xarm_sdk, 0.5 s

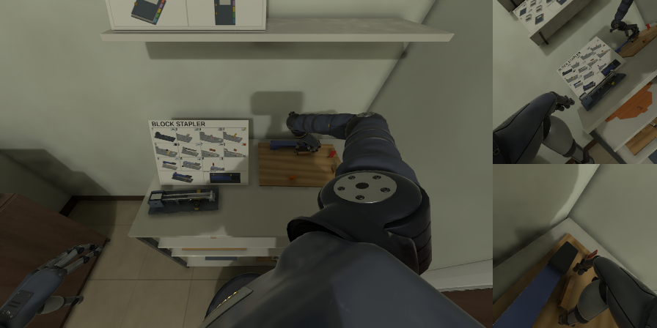R 383 -700 844, 0 0 -100, -60 -80 0, 82, tips 14 -1 125, 23 95 126, 7 96 125, -10 41 66, -21 39 60. L 424 225 957, 27 -32 -91, -58 70 -42, 96, tips 15 12 123, 21 -106 124, 4 -106 125, -13 -107 122, -28 -104 102. Base. Head -41 49. Camera 109 -50 1467, 49 -42 -76, -65 -76 0
right.set_servo_cartesian([383.3, -700.1, 844.5, -180.0, 0.0, -37.1])
right.set_gripper_position(726)
right.move_thumb(14.5, -1.5, 124.7)
right.move_index(23.1, 95.5, 125.9)
right.move_middle(6.8, 95.5, 125.3)
right.move_ring(-9.7, 40.5, 65.9)
right.move_little(-21.0, 39.0, 59.7)
left.set_servo_cartesian([423.7, 224.7, 956.8, -154.9, 0.2, -140.1])
left.set_gripper_position(850)
left.move_thumb(15.1, 12.0, 123.1)
left.move_index(21.1, -105.7, 124.2)
left.move_middle(4.0, -106.2, 125.3)
left.move_ring(-12.5, -106.9, 121.5)
left.move_little(-28.1, -104.4, 102.2)
base.move(0.0, 0.0, 0.0)
head.move(-40.5, 49.4)

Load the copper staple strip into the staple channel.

right.set_servo_cartesian([383.5, -700.6, 829.8, -180.1, 0.0, -37.1])
right.move_thumb(14.5, -1.4, 124.7)
right.move_index(23.1, 95.7, 125.9)
right.move_middle(6.8, 95.7, 125.3)
right.move_ring(-9.7, 40.6, 65.3)
right.move_little(-20.7, 39.0, 59.9)
left.set_servo_cartesian([423.8, 224.7, 956.8, -154.9, 0.2, -140.0])
base.move(0.1, 0.0, 0.0)
